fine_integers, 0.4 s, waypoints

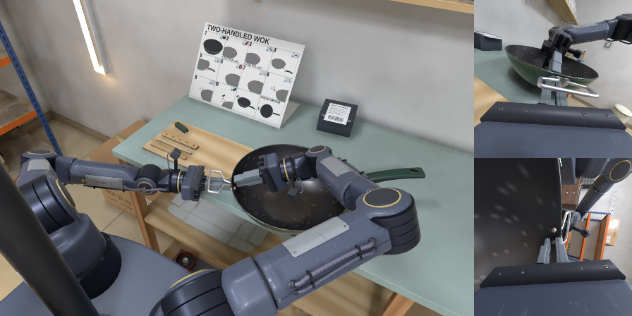R 458 -33 83, -45 82 -35, -28 24 93, 10. L 441 -4 67, 45 -90 -1, -88 -44 19, 7. Base. Camera -97 -351 746, 64 38 -67, 51 -86 0
45777,-3265,8318,7514,-23006,-16596,1001,44054,-404,6703,15969,-7853,13947,709,0,0,0

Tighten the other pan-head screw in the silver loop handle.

45685,-3078,8263,7688,-23026,-16640,1001,44054,-452,6719,16002,-7807,14017,458,-31,-72,-1
